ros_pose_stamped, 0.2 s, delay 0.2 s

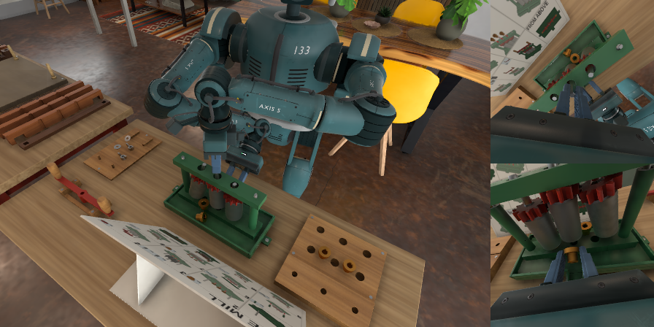R 397 -23 862, 90 -7 -43, -7 -100 0, 28. L 453 -33 1007, 2 0 -100, -90 -44 -2, 10. Base. Camera 846 181 1475, -66 -24 -72, -38 92 5
right_pose: {position: {x: 0.3971, y: -0.0233, z: 0.8615}, orientation: {x: 0.844, y: -0.031, z: 0.535, w: 0.021}}
right_gripper: {position: 0.0281}
left_pose: {position: {x: 0.4535, y: -0.0332, z: 1.0069}, orientation: {x: -0.849, y: 0.528, z: -0.008, w: 0.004}}
left_gripper: {position: 0.0098}
base: {forward: 0.0000, left: 0.0000, turn_left: 0.000}

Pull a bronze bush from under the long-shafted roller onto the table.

right_pose: {position: {x: 0.3963, y: -0.0233, z: 0.8623}, orientation: {x: 0.844, y: -0.031, z: 0.536, w: 0.021}}
right_gripper: {position: 0.0000}
left_pose: {position: {x: 0.4530, y: -0.0340, z: 1.0066}, orientation: {x: -0.847, y: 0.532, z: -0.009, w: 0.007}}
left_gripper: {position: 0.0000}
base: {forward: -0.0001, left: -0.0002, turn_left: 0.000}
